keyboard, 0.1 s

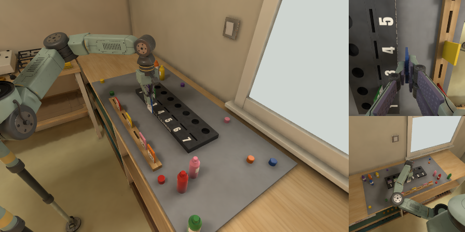R -109 474 695, 0 100 -1, -84 -1 -54, 5. Base. Camera 606, 1 64 77, 100 -2 0

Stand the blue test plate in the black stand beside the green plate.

> d8 r1 w21 x5
